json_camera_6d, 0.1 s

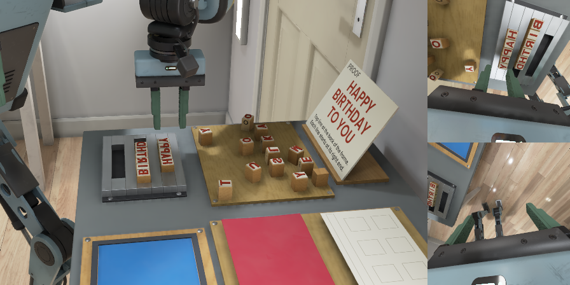R -312 -36 632, -3 86 51, -59 39 -71, 110. L -76 -37 910, -4 86 50, -99 5 -16, 32. Base. Camera 493, 4 -86 -51
{"right": {"position": [-0.312, -0.036, 0.632], "rotation": [0.806, 0.323, -0.495, -0.590, 0.390, -0.707], "gripper": 0.110}, "left": {"position": [-0.076, -0.037, 0.910], "rotation": [0.168, 0.500, -0.850, -0.985, 0.050, -0.165], "gripper": 0.032}, "base": [0.000, 0.000, 0.000]}

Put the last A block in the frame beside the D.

{"right": {"position": [-0.312, -0.036, 0.632], "rotation": [0.807, 0.323, -0.495, -0.590, 0.390, -0.707], "gripper": 0.110}, "left": {"position": [-0.018, -0.046, 0.926], "rotation": [0.168, 0.502, -0.849, -0.985, 0.050, -0.165], "gripper": 0.032}, "base": [0.000, 0.000, 0.000]}
